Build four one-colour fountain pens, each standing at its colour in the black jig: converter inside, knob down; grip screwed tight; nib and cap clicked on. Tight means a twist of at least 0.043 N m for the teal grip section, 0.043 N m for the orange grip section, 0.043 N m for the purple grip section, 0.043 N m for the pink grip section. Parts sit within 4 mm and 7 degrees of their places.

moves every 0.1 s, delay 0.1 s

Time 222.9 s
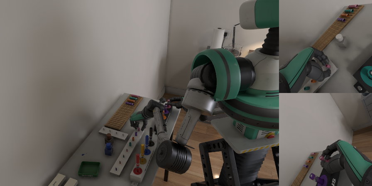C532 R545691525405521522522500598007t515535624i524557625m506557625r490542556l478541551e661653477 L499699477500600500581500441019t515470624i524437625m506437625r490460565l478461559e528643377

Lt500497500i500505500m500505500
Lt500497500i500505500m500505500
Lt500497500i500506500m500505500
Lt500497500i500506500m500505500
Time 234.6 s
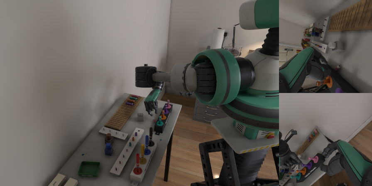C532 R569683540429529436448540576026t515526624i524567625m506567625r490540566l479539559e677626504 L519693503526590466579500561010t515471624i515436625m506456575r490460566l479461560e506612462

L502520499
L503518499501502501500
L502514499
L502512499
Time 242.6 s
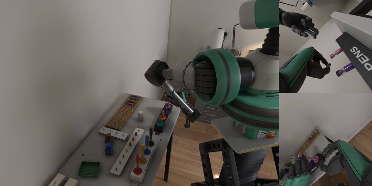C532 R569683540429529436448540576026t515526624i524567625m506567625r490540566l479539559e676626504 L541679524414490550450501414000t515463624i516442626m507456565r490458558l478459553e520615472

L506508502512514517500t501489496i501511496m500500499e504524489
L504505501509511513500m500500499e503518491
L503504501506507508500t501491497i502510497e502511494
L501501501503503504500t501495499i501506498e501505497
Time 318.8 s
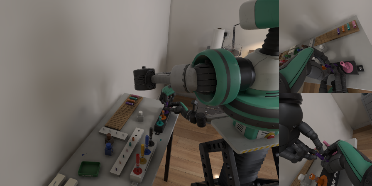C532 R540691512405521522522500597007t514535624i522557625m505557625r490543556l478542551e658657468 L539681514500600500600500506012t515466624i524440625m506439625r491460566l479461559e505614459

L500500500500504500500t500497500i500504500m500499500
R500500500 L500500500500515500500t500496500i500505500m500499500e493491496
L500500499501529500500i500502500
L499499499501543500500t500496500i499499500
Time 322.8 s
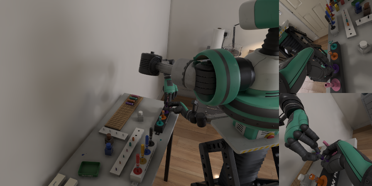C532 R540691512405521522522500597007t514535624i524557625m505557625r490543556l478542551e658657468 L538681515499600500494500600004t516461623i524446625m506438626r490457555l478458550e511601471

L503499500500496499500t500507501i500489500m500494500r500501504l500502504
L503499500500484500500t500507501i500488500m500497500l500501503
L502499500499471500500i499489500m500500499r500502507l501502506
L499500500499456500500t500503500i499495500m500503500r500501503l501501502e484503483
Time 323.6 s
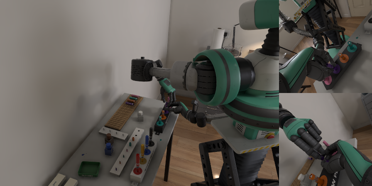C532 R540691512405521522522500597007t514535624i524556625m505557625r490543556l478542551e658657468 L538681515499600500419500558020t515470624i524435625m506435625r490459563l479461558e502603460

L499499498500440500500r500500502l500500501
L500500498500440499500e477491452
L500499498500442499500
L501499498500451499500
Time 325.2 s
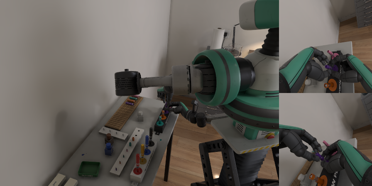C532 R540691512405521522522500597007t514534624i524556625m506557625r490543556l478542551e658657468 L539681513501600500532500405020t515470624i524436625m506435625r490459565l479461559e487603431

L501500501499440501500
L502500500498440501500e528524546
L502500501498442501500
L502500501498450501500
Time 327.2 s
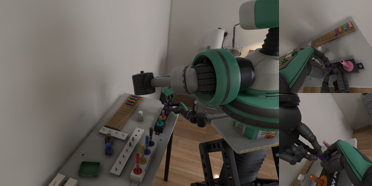C532 R540691512405521522522500597007t515534624i521556625m507556625r490543556l478542551e658657468 L539681513500600500600500491005t515463625i524443626m506443625r490459565l479461559e504617456

L499500499501553499500t501490496i498505498r500500497l501500497e473477468
L499500498501558500500t501488495i499506497m500506497l501499497
L499499499501558499500t500486495i498507497m500506497r500500497l501499497
L499499499500558499500t499485494i499508497r500500497
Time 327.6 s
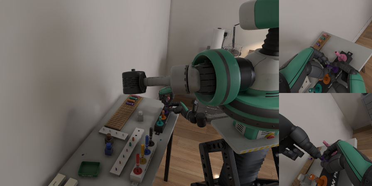C532 R540691512405521522522500597007t515534624i521556625m507557625r490543556l478542551e658657468 L539681512500600500567500426003t517462624i524443625m506446625r490459563l479460556e493609444

L499499500501558499500i498508497l500500498e485476460
Ri499485494m499489494 L499499500501553499500m499506497r500500497l500500498
L500499500501546498500t499486495l500500498
L500499501500541498500e497485493
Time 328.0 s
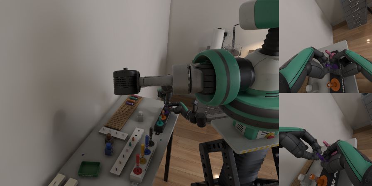C532 R540691512405521522522500597007t515534624i521556625m507557625r490543556l478542551e658657468 L538681512499600499496499400002t517461623i523443625m506446625r490459559l479460554e486600429

L499499501500536499500t499487495r500499498l500499498
L499499501501532499500
L499499501501530499500
L499499501501531500500t498487495i499509497r499499499l500499499
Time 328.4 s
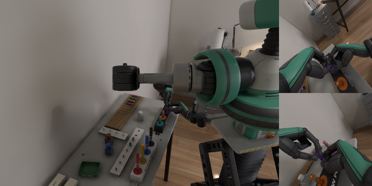C532 R540691512405521522522500597007t515534624i522556625m507557624r490543556l478542551e658657468 L538681513500600499448500414002t516461624i523443625m506446625r490459557l478459552e486595428

L500499502500532500500
L501499502500534500500
L501499501500535499500e505513516
L501499501500542499500
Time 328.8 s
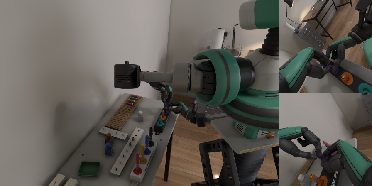C532 R539691512405521522523500597007t515534624i522556626m507557625r490543556l478542551e658657468 L537681513499600500416499446002t515461623i524444625m506446625r490458556l478458551e487596433

L501499501500552499500
L501499501501558499500
L502499501500559499500e522508547
L502499501500552500500
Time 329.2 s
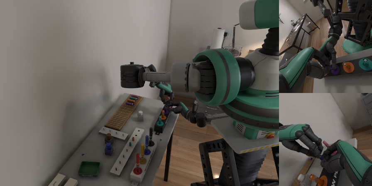C532 R540691512405521522523500597007t515534624i522556626m507557625r490543556l478542551e658657468 L538682514500600501401500515002t515461623i524444625m506446625r490458556l478458551e492602445

L502499501500542500500
L501499500499526501500
L500499499499512501500
hold
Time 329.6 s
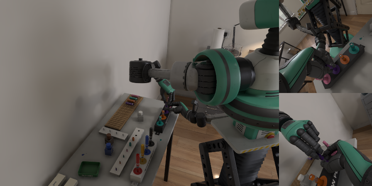C532 R540691512405521522523500597007t515535624i522556626m507557624r490543556l478542551e658657468 L538681514501600500421500561002t515461623i524443625m506446625r490458556l478458551e500604458

Rt501527489 Lt499489496i498508497m500504498r500499499
Lt499493498i498505498m500502499
L501499500t500497499i499502499m500501500
L501499501500499500500t500500499i500499500m500501500r500501501
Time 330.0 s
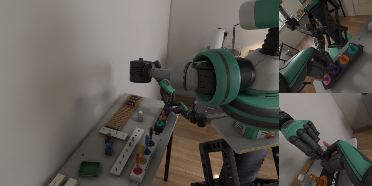C532 R540691512405521522522500597007t515535624i522556626m507557625r490543556l478542551e658657468 L538681514500600500421500562003t515462624i524443625m506445625r490457556l478458551e500604458

Lt500501500m500499500
L500499500500498500500t500501500i500499500m500499499
L500499499500488500500t500502500i500499499m500497499
L499500499500474501500t500504500i500496500m500495500l500500501e487496482
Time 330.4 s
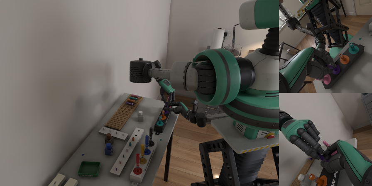C532 R540691512405521522522500597007t515535624i522556626m507557625r490543556l478542551e658657468 L538681514500600500420500560006t515463624i525441626m506444625r490458557l478458551e500604458

L498500499500459501500t500506501i500494500m500493501r500501504l500501501
L498500499500448500500i499495500l501502505
L499500498500443500500i499498500m500496500r500501507l500501503e479492454
L499500497500442500500t500502500l501501505
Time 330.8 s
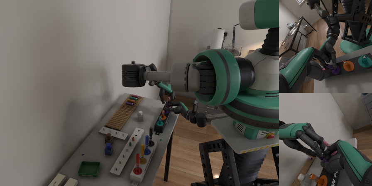C532 R539691512405521522522500597007t515534624i522556626m507557625r490543556l478542551e658657468 L538681514499600500400499502018t515469624i524435625m506437625r490459560l478460554e493602447

L500499498500448500500i500501500r500500504l501501504
L501499498500457500500r500500502
L501499499500464500500r500500502l500500502
L501500499500466500500r500500501
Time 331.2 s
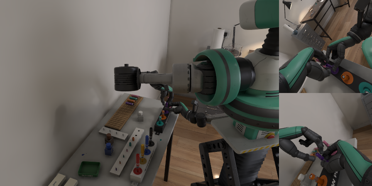C532 R540691512405521522522500597007t515534624i522556626m507557625r490543556l478542551e658657468 L538681513499600499421499438020t515470624i524436625m506436625r490460565l479461558e487598432

L501500498500467500500l500500501
L501500498500468500500
L501500499500468500500
L501500500500464500500
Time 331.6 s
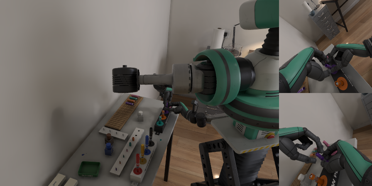C532 R540691512405521522522500597007t515534624i522556626m507557625r490543556l478542551e658657468 L538681512500600499457499410020t515470624i524436625m506436625r490460566l479461559e486597427

L501500500500460501500
L500500501500456501500
L500499501500450501500e507515524
L501500501500444501500
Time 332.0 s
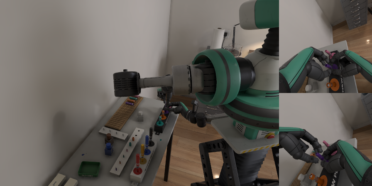C532 R540691512405521522522500597007t515534624i522556626m507557625r490543556l478542551e658657468 L538681512500600499513499401020t515470624i524436625m506436625r490460566l479461559e487602428

L502500501500441501500
L502500501499440501500e523525547
L501500501499440501500
L501500501498442502500
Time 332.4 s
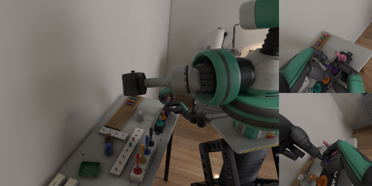C532 R540691512405521522522500597007t515534624i522556626m507557625r490543556l478542551e658657468 L539681513501600501582499443020t515470624i524436625m506436625r490460566l479461559e493610443

L502500500498450501500e527520531
L502500500498461501500
L501500500499478501500
L500500499499492500500
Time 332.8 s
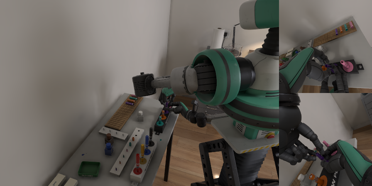C532 R540691512405521522522500597007t515534624i522556626m507557625r490543556l478542551e658657468 L539681513500600500600500504020t515470624i524436625m506436625r490460566l479461559e504619455

hold
L500500500
Lt500497500i500502500m501502500
Lt500495500i500504500m501504500
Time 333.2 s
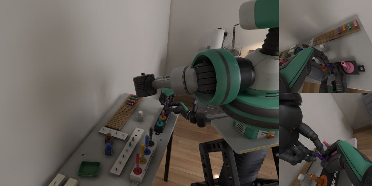C532 R540691512405521522522500597007t515534624i522556626m507557625r490543556l478542551e658657468 L539681513500600500600500507020t515470624i524436625m506436625r490460566l479461559e505620456

L500499501500501500500i500504500m500504500
Lt500496500i500504500m500505500
L500500501500501500500t500496500i500504500m500505500
L500500500500501500500t500496500i500505500m500505500
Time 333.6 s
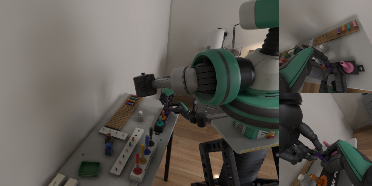C532 R540691512405521522522500597007t515535624i522556626m507557625r490543556l478542551e658657468 L539681513500600500600500506010t515465624i524441625m506441625r490460566l479461559e505619456

L500500500500504500500t500496500i500505500m500499500
L500500499500515500500t500499500i500501500m500501500
L500500499500528500500t500493497i499502498m500504498r500500499l500500499
L499500499500542500500t501489496i498505498m499508497r500500497l501500497e478481479
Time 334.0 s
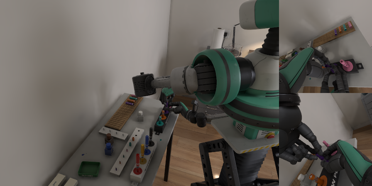C532 R540691512405521522522500597007t515534624i522556626m507557625r490543556l478542551e658657468 L539681513500600500600500492006t515463625i524443626m507442626r490460566l479461559e504619455

L499500499501551499500t501488496i498506498
L499500499501556499500r500500497l501499497
L499500498501557499500t500487495r500500497l501500498
L498499499501558499500t500485494i499507497m500506497l500500498e479474457
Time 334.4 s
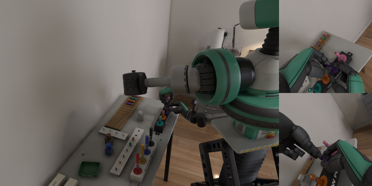C532 R540691512405521522522500597007t515535624i522556626m507557625r490543556l478542551e658657468 L539681513500600500569500428003t516462624i523444625m506444625r490460563l479460556e494611444

Ri499485494m498488495 L498499500501557499500m500507497r500500497l500500498
L499499501500553499500l500500498
L499500500500549499500t499486495r500499497l500499498e494482481
Rt501527488i498487494 L499499501501543498500
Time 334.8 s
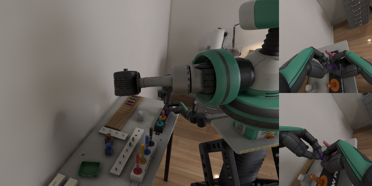C532 R539691512405521522522500597007t515535624i523556626m506557625r490543556l478542551e658657468 L538682513499600499498499400002t516461624i524444625m506444625r490460559l479460553e487602429

L498499501501536498500
L498499502501532499500r500499498l500499498
L498499502500531499500
L499499503500531499500e501493513
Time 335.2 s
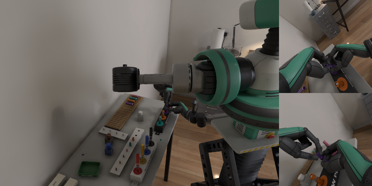C532 R539691512405521522522500597007t515535624i524557626m506557625r490543556l478542551e658657468 L538682513499600500448500414002t516461624i524444625m506444625r490459557l478459551e486596427

L499499503500531499500r499499499
L499499502500532500500e503509512
L500499502500535499500
L500499502500544499500
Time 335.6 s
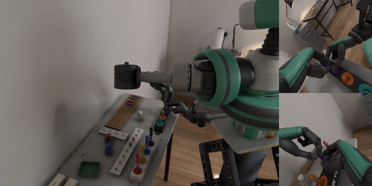C532 R539691512405521522522500597007t515536624i524557626m506558625r490543556l478542551e658657468 L538682513499600500416499446002t516461624i524444625m506444625r490458556l478459551e487596432

Rt502525489 L501499502500553499500t498487495i498508497r500499500
L501499503500557499500
L502499503499555499500
L502499502499547499500
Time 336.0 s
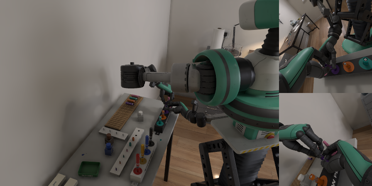C532 R539691512405521522523500597007t515536624i524557626m506558625r490543556l478542551e658657468 L538682514500600501401500516002t515461624i524443625m506444625r490457556l478459551e492602445

L502499501500535500500e517501529
L502498501500519500500
L502498501499507500500
hold
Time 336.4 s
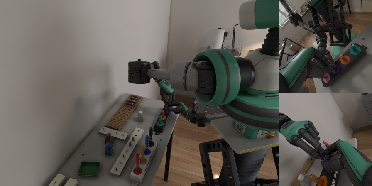C532 R539691512405521522523500597007t515536624i524557626m506558625r490543556l478542551e658657468 L538682514500600501416500554002t515461624i524443625m506445625r490457556l478459551e499604456

hold
Lt499491497i499506498m500504498
L502499501500499500500t500498500i500501500m500501500
Lt500501500i500499500m500499500
L502499500500496500500t500501500i500499500m500498500
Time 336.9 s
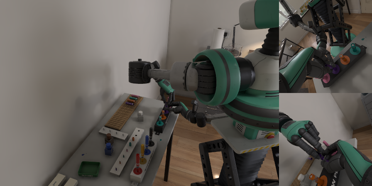C532 R539691512405521522522500597007t515536624i524557626m506558625r490543556l478542551e658657468 L538682514500600500416500554003t515462624i524443625m506444625r490457556l478459551e499604457

L501499500499485500500t500502499i499498499
L500499500499472500500t500502500i499498500m500497500
L499499499499458501500t500506500i499494500m500494500r500501502l500501501
L499500498500448501500i500494500m500494500r500500504l501502505e479491458
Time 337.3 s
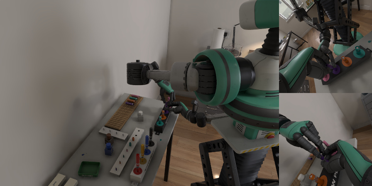C532 R540691512405521522522500597007t515535624i524557626m506558625r490543556l478542551e658657468 L538682514500600500407500537008t515464624i524440625m506442625r490457556l478459551e496604453

L499500498500443500500t500505500i500496500r500501504l500501504
L499499498500443500500i501500500r500502506l500501503
L500499498500452500500i500501500r500502505l500501504
L501499499500461500500r500501504l501501504
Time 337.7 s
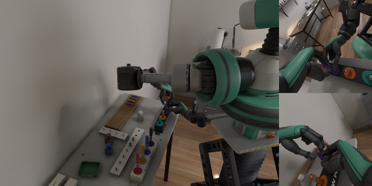C532 R539691512405521522522500597007t515535624i524557626m506558625r490543556l478542551e658657468 L537682514499600499408499462019t515470624i524435625m506436625r490459561l478460555e488600436

L501500499500466500500l501500504
L501500498500467500500r500500502l501500502
L502500498500468500500
L501500499500468500500
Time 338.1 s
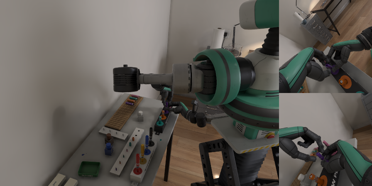C532 R539691512405521522522500597007t515535624i524557626m506558625r490543556l478542551e658657468 L538682513500600499439499421019t515470624i524435625m506436625r490460565l479461559e486597428

L500500500500467500500
L500500500500463501500
L500500500500457501500
L501499501500452501500e505515518
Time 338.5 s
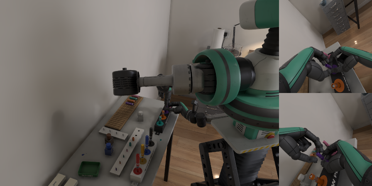C532 R539691512405521522522500597007t515535624i524557626m506558625r490543556l478542551e658657468 L538682513500600499482499402019t515470624i524435625m506436625r490460566l479461560e486600426

L501499501500447501500
L501500501500444501500
L501500500500442501500e520524543
L501500500499442501500
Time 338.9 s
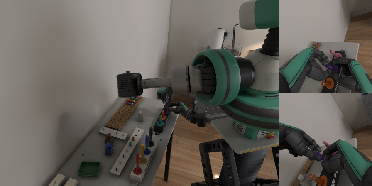C532 R540691512405521522522500597007t515535624i524557626m506558625r490543556l478542551e658657468 L538681513501600500552500415019t515470624i524435625m506436625r490460566l479461560e490608436

L502500501498442501500
L502501501498446501500e529522537
L502500500498455501500
L501500500498468501500
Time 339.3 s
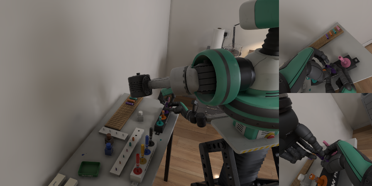C532 R540691512405521522522500597007t515535624i524557626m506558625r490543556l478542551e658657467 L539681513501600501598499478019t515470624i524435625m506436625r490460566l479461560e501617452

L501500499499484500500
Rt502525490i497485494m499487493
hold
hold
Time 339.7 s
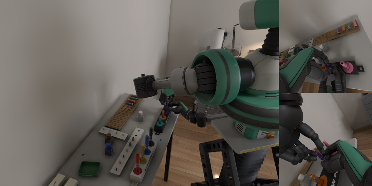C532 R540691512405521522522500597007t515535624i524557626m506558625r490543556l478542551e658657468 L539681513500600500600500507019t515470624i524435625m506436625r490460566l479461560e505621456

L500500501t500496500i500505500m501504500
L501500502
L501499501500501501500i500505500m500505500
Lt500497500i500505500m500505500
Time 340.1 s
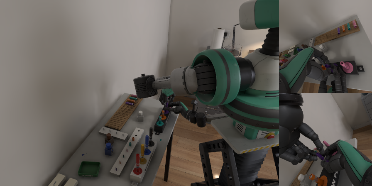C532 R539691512405521522522500597006t515535624i524556625m505557625r490543556l478542551e658657468 L539681514500600500600500507014t515467624i524439625m507439625r490460566l479461560e506621456

L500500500500502500500t500497500i500505500m499500500
L500500500500504500500i500505500m500499500
Rt502526489m500488495 L500500499500515500500t500497501i500501500
L500500499500528499500t499497501
